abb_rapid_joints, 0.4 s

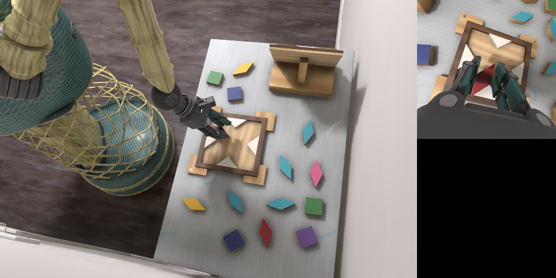R joints 135 -12 -33 137 -37 36 -124, 582 -445 64, 50 -25 -83, -45 -89 0, 33. Torso joints 597. Camera 600 -919 1077, -6 41 -91, 96 -24 -17
MoveAbsJ [134.7,-12.0,-32.8,137.0,-36.5,35.6,-123.9], vmax, fine, tool0;
g_MoveTo 33.4;
Set_torso [597.3];

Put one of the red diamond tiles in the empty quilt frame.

MoveAbsJ [134.4,-12.0,-32.9,136.9,-36.4,35.8,-123.9], vmax, fine, tool0;
g_MoveTo 23.8;
